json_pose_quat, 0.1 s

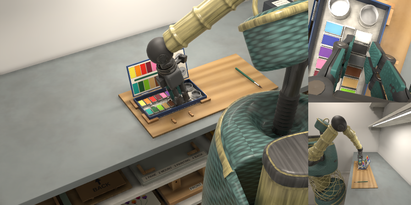R 564 90 807, 10 -33 -94, -96 -28 -1, 29. Camera -638 466 1827, 75 -18 -64, -23 -97 -1
{"arm": {"position": [0.564, 0.090, 0.807], "rotation": [0.102, 0.786, -0.593, 0.142], "gripper": 0.029}}

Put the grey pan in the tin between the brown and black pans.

{"arm": {"position": [0.564, 0.090, 0.808], "gripper": 0.044}}
